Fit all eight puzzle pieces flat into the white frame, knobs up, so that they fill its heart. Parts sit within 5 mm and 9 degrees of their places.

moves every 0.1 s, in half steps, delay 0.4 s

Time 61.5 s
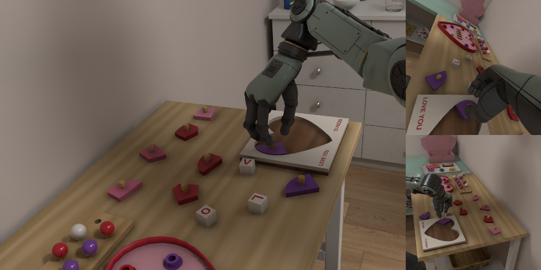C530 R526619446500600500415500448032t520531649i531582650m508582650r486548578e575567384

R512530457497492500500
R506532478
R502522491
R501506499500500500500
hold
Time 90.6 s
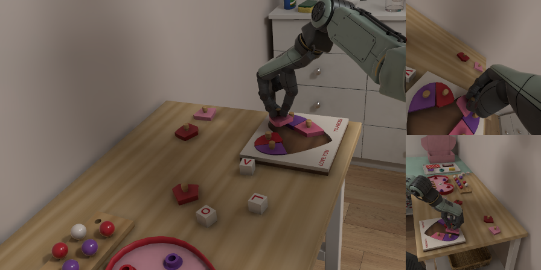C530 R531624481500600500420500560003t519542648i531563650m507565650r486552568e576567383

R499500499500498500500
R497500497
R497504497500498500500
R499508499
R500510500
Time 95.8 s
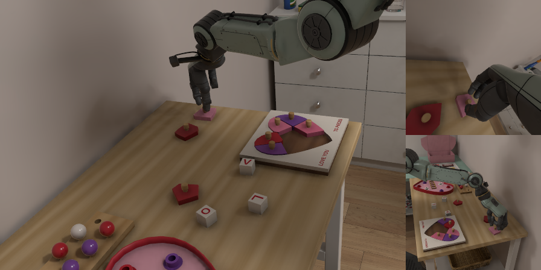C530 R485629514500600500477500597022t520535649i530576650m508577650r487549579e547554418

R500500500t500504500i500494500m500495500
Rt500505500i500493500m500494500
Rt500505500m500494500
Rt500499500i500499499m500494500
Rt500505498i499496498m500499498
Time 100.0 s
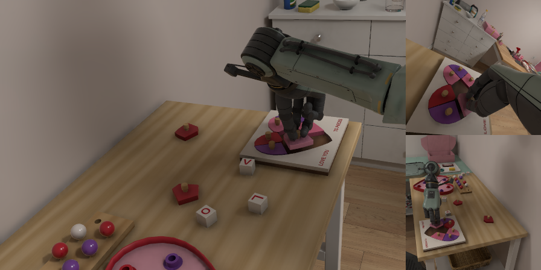C530 R537624456499600500570500571004t519543649i531564650m508566650r486550570e582567372

R500512500
R500510500
R499508499
R496506496
R493506496
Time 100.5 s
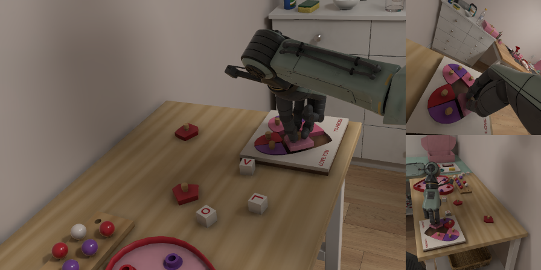C530 R538626456499600500571500570004t519543649i531564650m508566650r486550570e582567372

hold
R500502500
hold
hold
hold
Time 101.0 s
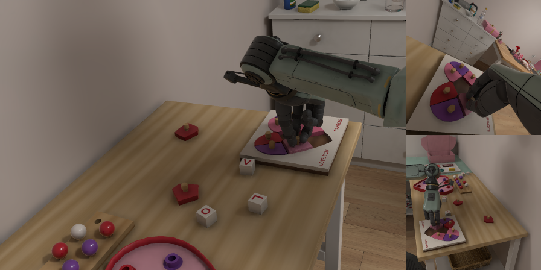C530 R536628455500600500571500570004t519543649i531564650m508566650r486550570e581567373

R500502500t501503499i499498499m500498499
Rt500501500i500499500m500499500
Rt500499500i500501500m500501500
hold
Rt500499500i500501500m500502500
Rt500499500i500502500
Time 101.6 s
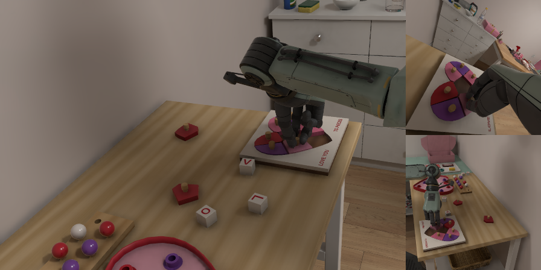C530 R537629456499600500571500570004t520542649i531564650m508566650r486550570e582567373

Rt500495500i500505500m500505500
R500496500t500493499i501514500m500509499r500499504
R497476500t500491500i500515500m500511500r500499506
R490454505t500491500m500510500r500499507
R459454525t500495500r500499506
R426468544499498499500t500499500m500502500
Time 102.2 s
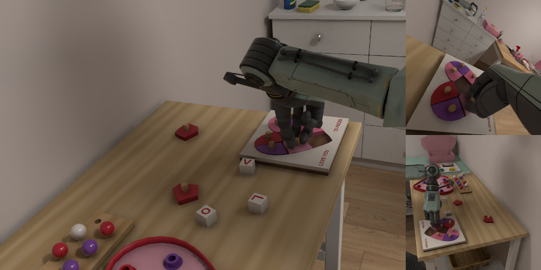C530 R537628456499600500571500570015t519537649i531571650m508572650r487550570e582567373

R404482554
R397492558500496500500r500500501
R396498560
R399498557500496500500
R400498558
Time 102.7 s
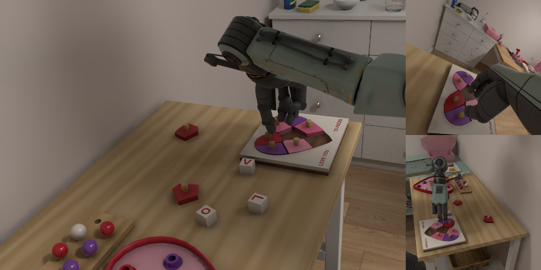C530 R522619464500600500571500571033t519530649i531582650m509582650r487548579e569567384

R400500558501498501500
R407500554501496501500
R415500547
R430504540500498503500
R444512533500498503500
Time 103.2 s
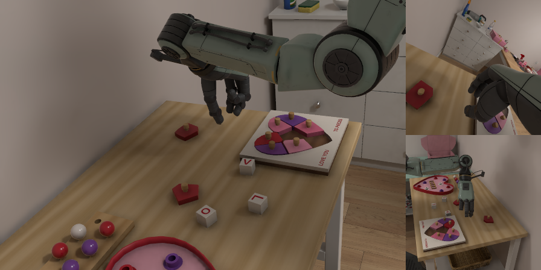C530 R494619480501600500569500573032t519531649i531582650m508582650r487548579e543558403

R455520527
R468526517501498501500
R484530509
R495520503
R500504500
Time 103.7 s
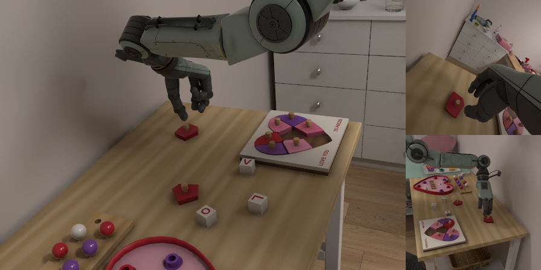C530 R475621491501600499567500574032t519531649i531582650m508582650r487548579e524543416

hold
hold
R500512500t500503500i499496500m500498500
R500522500t500506500i499493500m500495500
R500524500i500493500m500495500
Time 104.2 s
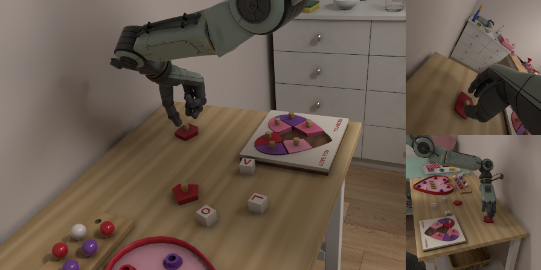C530 R473625492500600500567500575032t519531649i531582650m508582650r487548579e521540418

R500520500t500505500i500493499m500495500
R500512500t500505500i500493500m500495500
R501506499t500505500i500494500m500495500
R500502500t500505500i500494500m500495500
Rt500505500i500493500m500494500
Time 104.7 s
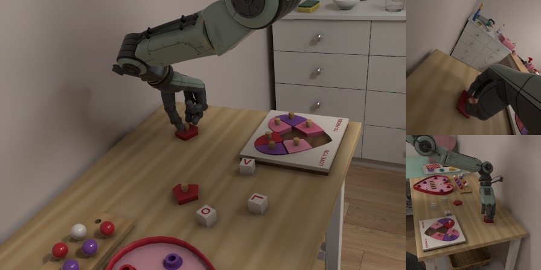C530 R473630492500600500567500575020t519536649i531574650m508576650r487548579e518537420

Rt500505500i500493500m500494500
Rt500500499i500499499m500494500
Rm500494500
Rt501506498i499494498m500499499
Rt501511498i499492499m499499499r500500497
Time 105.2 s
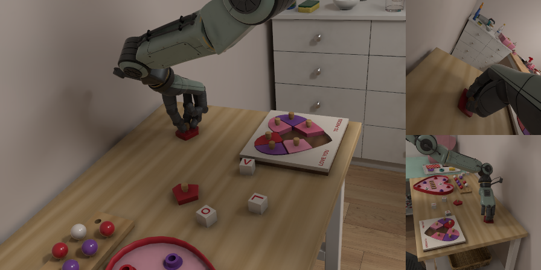C530 R473631492500600500567500575006t519542649i531566651m509568650r487548579e518536420

Ri499493499r500500496
R500496500t501509498m500498498
R500482500500498500500m500497498r500500497
R503464500r500500497
R508460497500496500500r500500497
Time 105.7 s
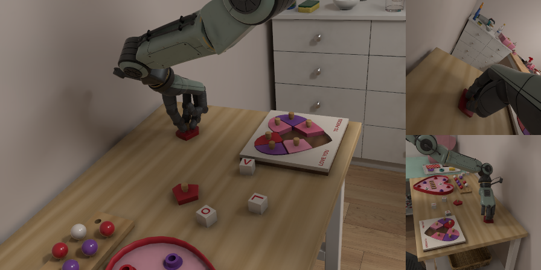C530 R473631492500600500567500575003t518543649i532564651m508566650r487549577e518536420

R514466494500488500500t502508498i498494498m500496498r500501497
R521474492500480500500t502509498m500495498r500501497
R524478492500478500500r500501497
R524478492500478500500r500501497
R525480490500476500500
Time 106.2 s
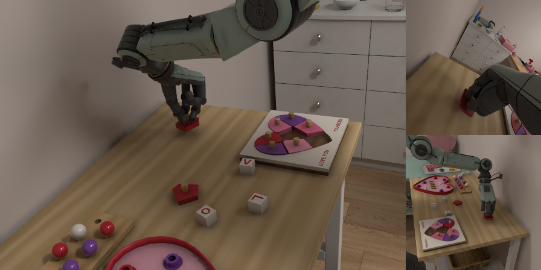C530 R474623491500600500563500578002t518544649i532564651m508567650r487549572e526545415

R533486487500468500500t502509497r500501498
R544490483500458500500
R550494480500452500500
R557498478500448500500
R559500475500444500500
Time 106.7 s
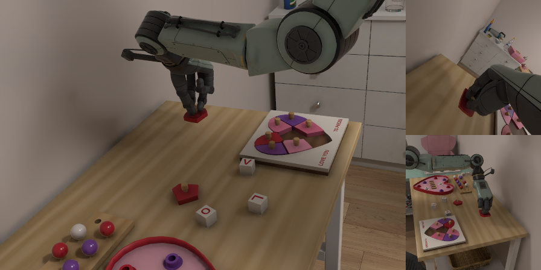C530 R481617488500600500541500591002t519544649i532564651m508567650r487550568e541556406

R558500477500444500500
R554500478500446500500
R552502477500450500500
R550502480500452500500
R549502482500452500500
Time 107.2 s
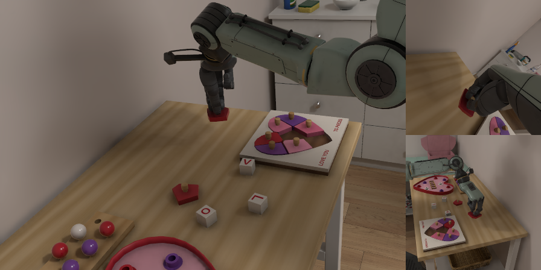C530 R497616482500600500491500600002t519544649i532564651m508567650r487551568e563565391

R549500482500454500500
R547500480500456500500
R546500482500456500500
R547502480500454500500
R549500482500452500500
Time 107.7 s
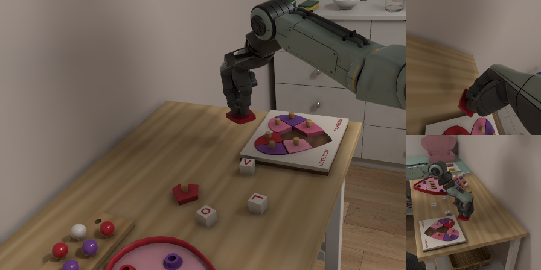C530 R511616477500600500447500585002t519544649i532564651m508567650r487551568e575567380

R550500480499450499500
R554502478499446499500
R558502477499444499500
R561502477499440499500
R565500475499436499500
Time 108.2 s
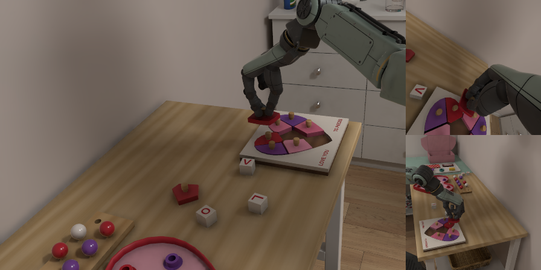C530 R524616471499600501415499553002t519544649i532564651m508567650r487551568e577567377

R565502475497438497500
R561506477498440496500
R551516479497450497500
R539526484497460497500t503509497i498493497m499495497r500501500
R524532492498476496500
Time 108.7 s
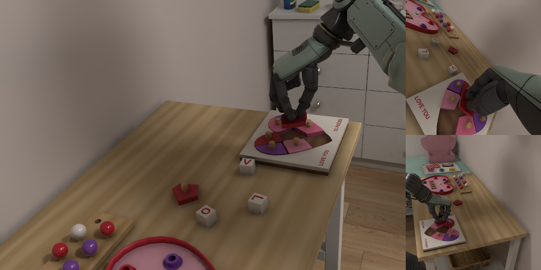C530 R541616464499600501400499498002t519544649i532564651m508567650r487551568e577567384

R510534498
R501524499
R499508499499500499500
hold
hold
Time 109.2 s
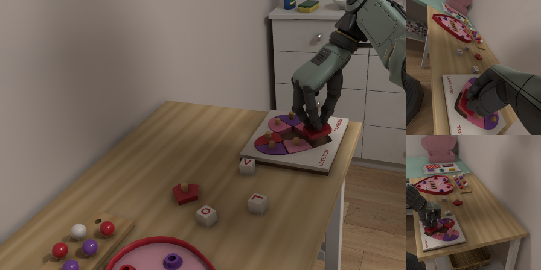C530 R550623461499600501405500468001t519544648i532563650m507566649r487552568e577566389

hold
R501502499500498500500
R501504499500496500500
R500506500
R499508499
R499510499
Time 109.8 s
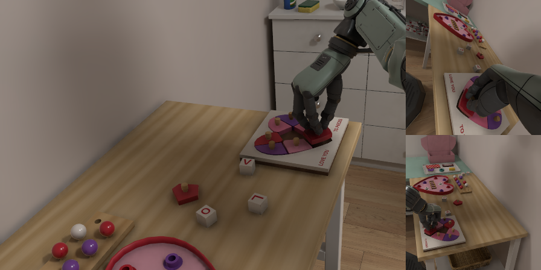C530 R550625460500600500406500467001t519544648i532563650m507566649r487552568e577566390

R500512500
R500510500
R500506500
R500504500
R500504500
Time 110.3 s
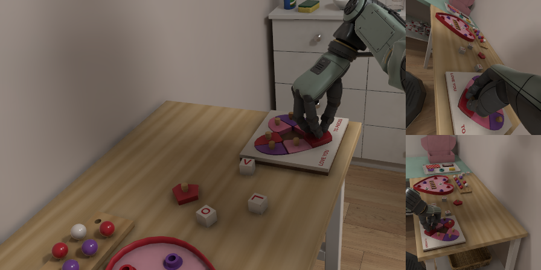C530 R550627460500600500406500466001t519544648i532563650m507566649r487552568e577566390

hold
hold
R500502500t502507498i498495498
Rt501503499i499498499m500499499
Rt501500500i500501500m500501500
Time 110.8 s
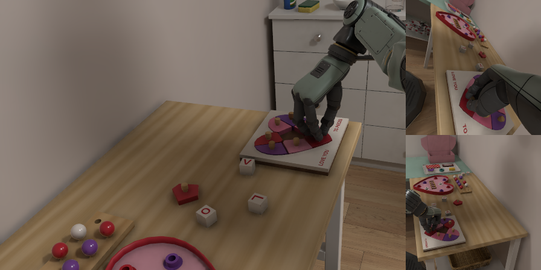C530 R550629460500600500406500466001t519544648i532563650m507566649r487552568e577566390

Rt500499500
Ri500501500m500501500
Rt500499500i500501500m500501500
Rt500498500i500503500m500502500
R499496499t500494500i501510501m500507500r500499502
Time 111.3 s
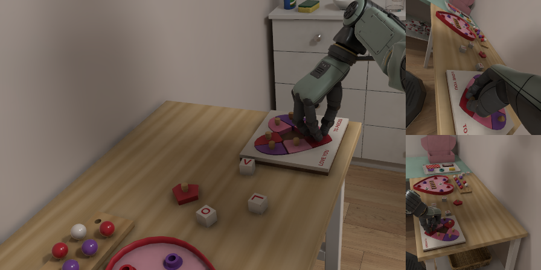C530 R550629460500600500406500466004t519543649i532564650m507567649r487552568e577566390

R497472497t501490500i501515499m500512500r500498506
R485450492t501489500i499515500m501513500r500499506
R448452478500496500500m501508500r500499507
R408468461500494500500t500497500i499504500r500499506
R387484453500494500500r500498505
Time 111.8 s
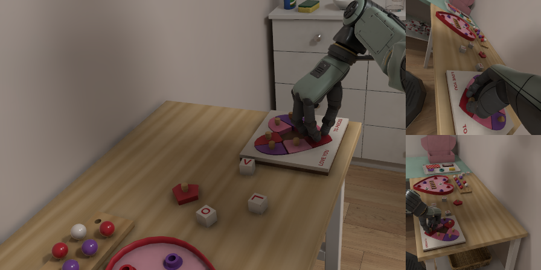C530 R550626460500600500406500466017t519537649i532573651m507574649r487551570e577566389

R379494449499494501500r500499503
R379498449499494501500
R381500450500494503500r500500501
R381500450500494503500
R379500449499494504500
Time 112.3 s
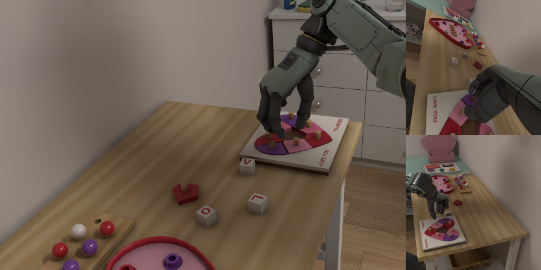C530 R526618450501600500408501462033t519530649i531582650m508582649r487548579e575567384

R379500449499494504500
R384502450500494503500
R398510458500494503500
R417518467499496504500
R446528479499498504500
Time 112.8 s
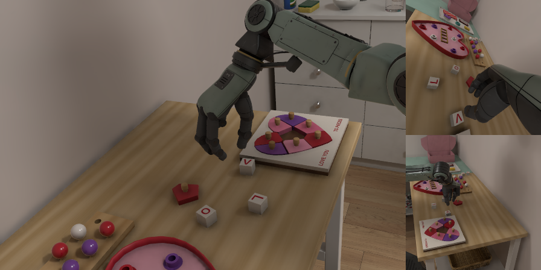C530 R493618436501600500410501456033t519530649i531582650m508582649r487548580e570567386

R472534489
R491524495
hold
hold
hold
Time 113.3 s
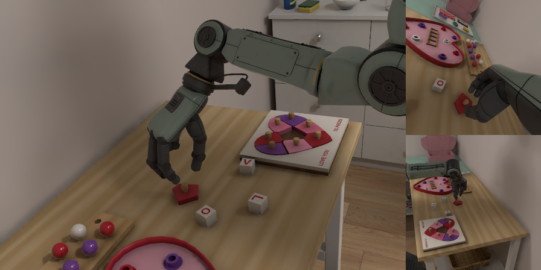C530 R474625428501600500412501453033t519530649i531582650m508582649r487548580e562565390

R499510501t500504500i500497500m500497500
R499522501t500505500i500495500m500496500
R499524501t500505500m500496500
R500520500t500504500i500495500m500496500
R500514500t500504500i500495500m500496500
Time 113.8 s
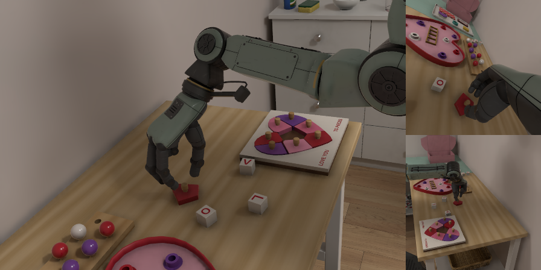C530 R473626428500600500412500453032t519531649i531582650m508582649r487548580e562565390

R500508500t500504500i500495500m500496500
Rt500504500i500495500m500496500
Rt500504500i500495500m500496500
Rt500504500i500495500m500496500
Rt500504500i500495500m500496500
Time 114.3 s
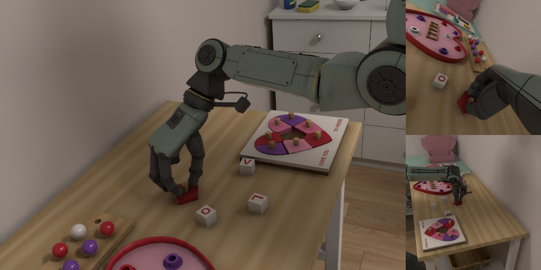C530 R473631428500600500412500453017t520538649i531574650m508575649r487548580e562565390

Rt500504500i500494500m500496500
Rt499500500i499499500m500496501
Rm500496500
Rt500502499i499497499m499500500
R500496500t501507498i499495499m500499499r500500499
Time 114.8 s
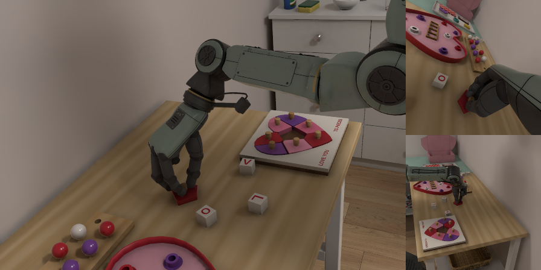C530 R473631428500600500412500453006t520543649i532567651m508569650r487548580e562565390

R501476501t501509498i499494499m500499499r500500496
R506452502500506500500
R519442512500524500500r500500496
R532442521499544499500i499495498m500497498r500500497
R541458526500556500500t502508498i499494498r500500497
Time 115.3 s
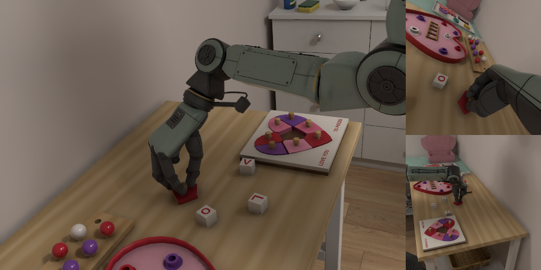C530 R473629428500600500412500453004t519543649i531566651m508568650r487548578e562565390

R544480529500560500500r500500497
R546494530500562500500r500501497
R546500530501562499500m499497499r500501497
R546502530501562499500r500501497
R546502530501564499500
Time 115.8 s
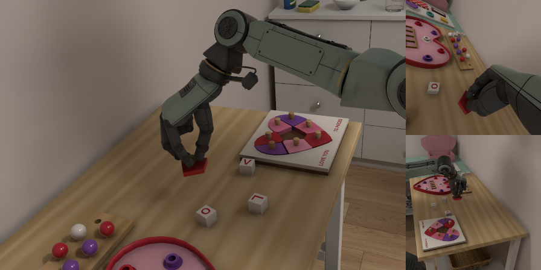C530 R482616433500600500400500493003t519544649i531566651m508567649r487548573e573567381

R547502528501564499500r500501498
R546500530503562500500
R546500530503562500500
R544502529501562499500r500501499
R544502529501562499500
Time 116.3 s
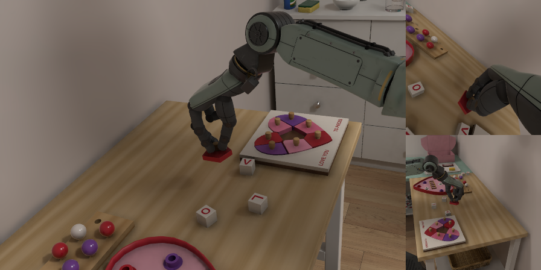C530 R495616442500600499414500551003t519544649i531565651m508567649r487550569e584567370

R546502530501564499500
R546502530501564499500
R546502530501562499500
R546500530500562497500
R544500531500562497500
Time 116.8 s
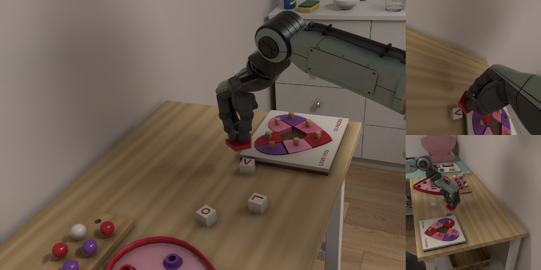C530 R508616450499600500458500591003t519544649i531565651m508567649r487551567e588566367

R544502531500562497500
R546502530500564497500
R546502530500564497500
R544502529500562497500
R543504527500558497500
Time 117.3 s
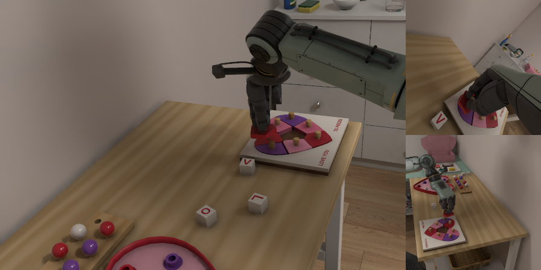C530 R520616458499600500517501599003t519544649i531565651m508567649r487551567e584567371

R538508526500554497500
R531518522500544497500
R524528516500532497500
R513532506499518499500
R504530501
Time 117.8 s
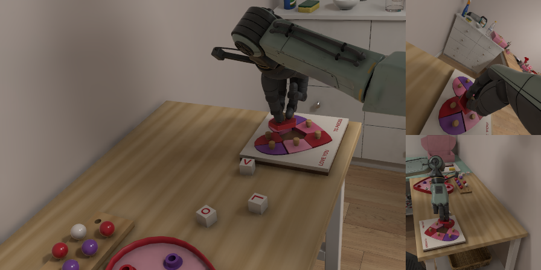C530 R533617466499600500568501573003t519544649i531565651m508567649r487551567e575567379

R500518500
R500506500
hold
hold
hold
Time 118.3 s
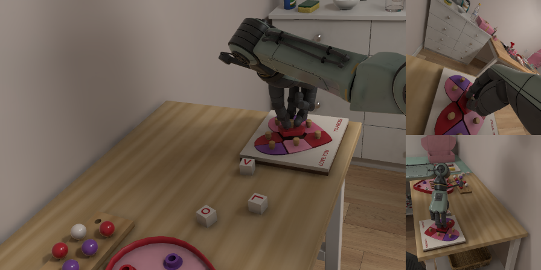C530 R536624468500600500579500562003t519544649i531565651m508567649r487551567e572567382

R500498500504502498500
R501498499507506498500
R503500497508508500500
R501502499508508500500
R501506499
R500510500
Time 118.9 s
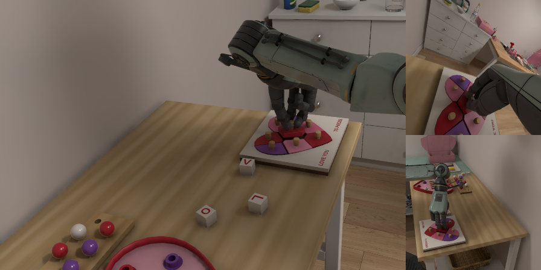C530 R536624468501600502579498561003t519544649i531565651m508567649r487551567e572567382

R501510501
R500510500
R501510499i498493497
R500508497
R499506499500502500500
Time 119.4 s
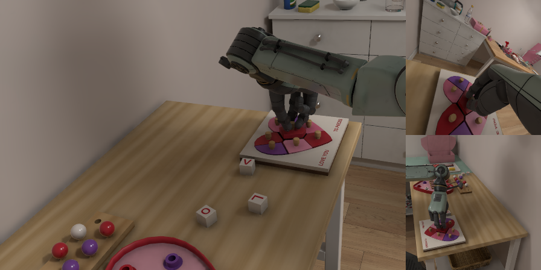C530 R536626468501600506582496557003t519544649i531565651m508567649r487551567e573567382

R500504500
R500502500
hold
hold
R500502500t501507498i499495498m500499499
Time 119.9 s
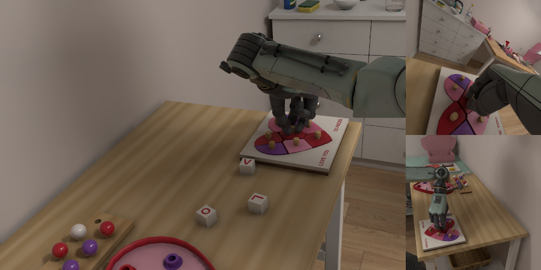C530 R536628468501600506582496557003t519544649i531565650m507567649r487551567e572567382

Rt500503500i500498500m500499500
Rt500499500i500501500m500501500
hold
Rt500499500m500501500
Rt500499500i500501500m500501500
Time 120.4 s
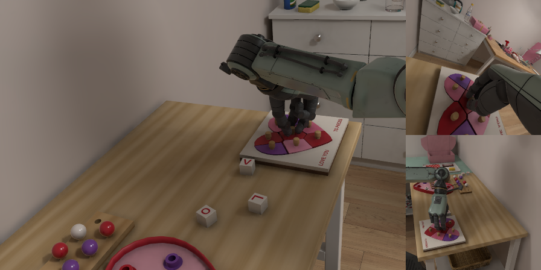C530 R536629468501600506582496556003t518544649i531565650m508567649r487551567e572567382

Rt500497500i500503500m500503500
R500496500t501493499i500510500m500508500r500499503
R500474500497500500500t501490499i499513499m500512500r500499506
R500448500t501490499i500512499m500512500r500499507
R501428499497500500500t500490500i500510499m501511500r500499507
R502418494496500502500t500490500i500510500m501510500r500499506
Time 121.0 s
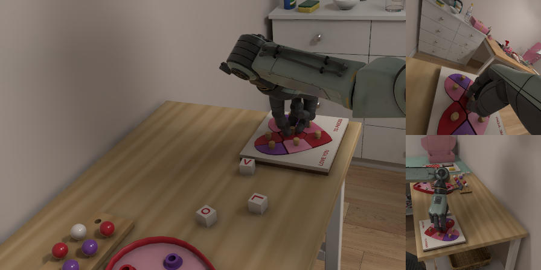C530 R536628468501600506582496557011t518540649i531570650m507571649r487551568e572567382

R508418485494500500500t500490501i500509501m500509501r500499505
R513426474t500494500m500505500r500499503
R516448464496500499500i500503500m500502500
R519470461494500500500
R511488475
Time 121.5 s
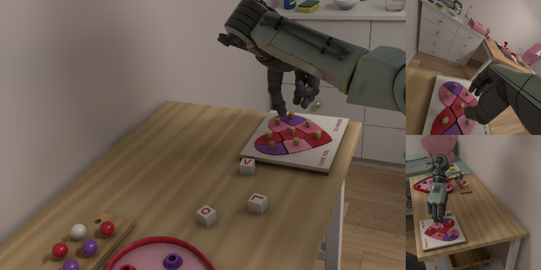C530 R537609466500600503582498557045t519525648i531588650m508589650r487549578e572567382

hold
R500502500
hold
R500500500
hold
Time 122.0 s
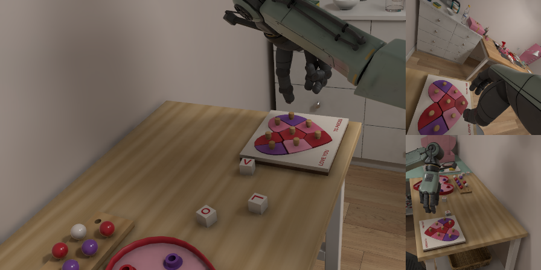C530 R541601459500600500582500557050t519522648i531591650m508591650r487548580e575567379

hold
hold
hold
hold
hold
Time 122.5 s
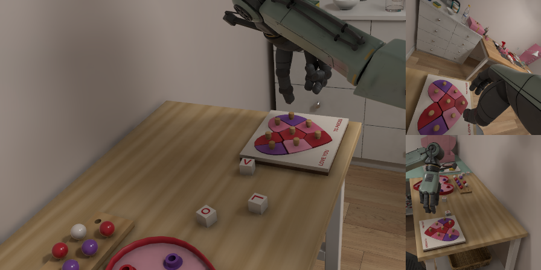C530 R541601459500600500582500557050t519522648i531591650m508591650r487548580e575567379

hold
hold
hold
hold
hold
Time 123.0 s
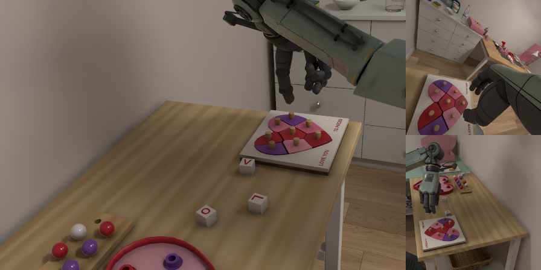C530 R540601459500600500582500557050t519522648i531591650m508591650r487548580e575567379

hold
hold
hold
